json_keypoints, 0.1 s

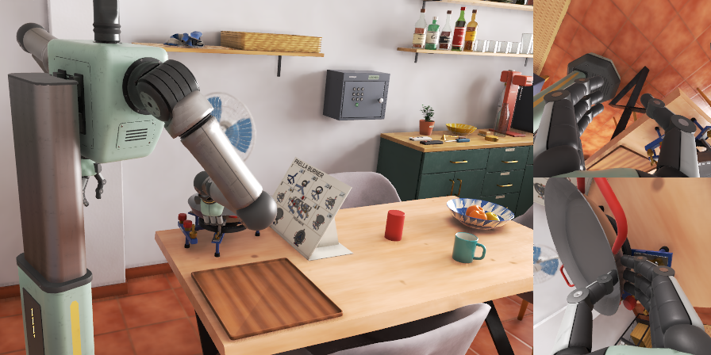R 475 66 144, 54 39 -74, -59 -46 -67, 1, tips 0 -12 145, 23 7 146, 0 7 146, -23 7 146. L 172 396 183, 1 0 -100, 96 28 1, 55, tips 0 37 145, 23 -35 146, 0 -36 147, -23 -35 146. Base. Camera -552 -1164 789, 68 67 -29, 71 -70 6
{"right": {"points": [409.7, 19.4, 232.9, 481.2, 70.9, 150.8, 469.0, 61.4, 136.8], "thumb": [0.0, -11.5, 144.5], "index": [23.0, 7.0, 146.2], "middle": [0.0, 7.1, 146.0], "ring": [-23.0, 7.2, 146.0]}, "left": {"points": [170.6, 395.9, 303.0, 207.8, 406.2, 183.4, 135.7, 385.5, 182.7], "thumb": [0.0, 36.9, 144.7], "index": [23.0, -34.8, 146.5], "middle": [0.0, -35.9, 146.8], "ring": [-23.0, -35.4, 146.5]}, "base": [0.0, 0.0, 0.000]}

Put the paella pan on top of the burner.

{"right": {"points": [409.0, 19.4, 233.4, 480.9, 71.1, 151.7, 468.5, 61.4, 137.4], "thumb": [0.0, -11.1, 144.0], "index": [23.0, 8.2, 146.1], "middle": [0.0, 8.4, 146.0], "ring": [-23.0, 8.5, 145.9]}, "left": {"points": [170.6, 395.3, 303.2, 207.9, 405.7, 183.6, 135.8, 385.1, 182.9], "thumb": [0.0, 36.6, 145.4], "index": [23.0, -34.9, 146.6], "ring": [-23.0, -35.8, 146.5]}, "base": [0.0, 0.1, 0.000]}
